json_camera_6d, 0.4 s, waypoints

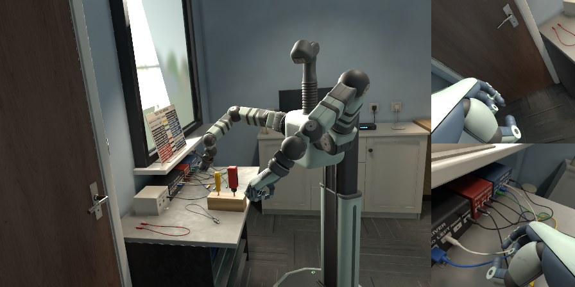R -102 179 1867, -50 85 17, 24 -6 97, 9, tips 15 24 90, 15 55 92, 5 37 62, -8 34 55. L 139 180 990, 6 91 41, 99 -11 10, 13, tips 14 -21 91, 14 -58 92, 6 -37 62, -8 -34 56. Base. Camera 739, -8 -96 -25
{"right": {"position": [-0.102, 0.179, 1.867], "rotation": [-0.831, -0.528, 0.176, 0.241, -0.056, 0.969], "gripper": 0.009, "thumb": [0.015, 0.024, 0.090], "index": [0.015, 0.055, 0.092], "middle": [0.005, 0.037, 0.062], "ring": [-0.008, 0.034, 0.055]}, "left": {"position": [0.139, 0.180, 0.990], "rotation": [-0.137, -0.400, 0.906, 0.989, -0.114, 0.099], "gripper": 0.013, "thumb": [0.014, -0.021, 0.091], "index": [0.014, -0.058, 0.092], "middle": [0.006, -0.037, 0.062], "ring": [-0.008, -0.034, 0.056]}, "base": [0.000, 0.000, 0.000]}

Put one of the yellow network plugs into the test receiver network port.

{"right": {"position": [-0.082, 0.184, 1.875], "rotation": [-0.929, -0.338, -0.152, -0.133, -0.079, 0.988], "gripper": 0.009, "thumb": [0.015, 0.024, 0.091], "index": [0.015, 0.055, 0.091], "middle": [0.005, 0.037, 0.062], "ring": [-0.008, 0.034, 0.055]}, "left": {"position": [0.140, 0.179, 0.990], "rotation": [-0.137, -0.400, 0.906, 0.989, -0.114, 0.099], "gripper": 0.014, "thumb": [0.014, -0.021, 0.091], "index": [0.014, -0.058, 0.092], "middle": [0.006, -0.036, 0.062], "ring": [-0.009, -0.034, 0.056]}, "base": [0.000, 0.000, 0.000]}
